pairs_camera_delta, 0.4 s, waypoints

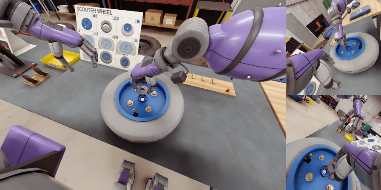R -2 -21 376, 0 58 82, -94 -27 20, 20, tips 15 22 124, 15 69 125, 6 44 64, -10 42 58. L -213 -104 337, 0 58 81, -93 29 -21, 60, tips 15 -9 124, 21 -85 125, 4 -84 125, -12 -85 122. Base. Head 19 55. Camera 411, 0 -58 -81

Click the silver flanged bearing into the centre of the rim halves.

R: position x=-1 y=+16 z=+22 rotation rx=-0.1 ry=-0.4 rz=+0.2 grip=-15 thumb thumb_x=+0 thumb_y=+7 thumb_z=-1 index index_x=+2 index_y=-8 index_z=-2 middle middle_x=+0 middle_y=+0 middle_z=+0 ring ring_x=+0 ring_y=-1 ring_z=+1 | L: position x=+1 y=+0 z=+0 grip=+1 thumb thumb_x=+0 thumb_y=+0 thumb_z=+0 index index_x=+0 index_y=+0 index_z=+0 middle middle_x=+0 middle_y=+0 middle_z=+0 ring ring_x=+0 ring_y=+1 ring_z=+0 | base forward=+0 left=+0 turn_left=+0.0
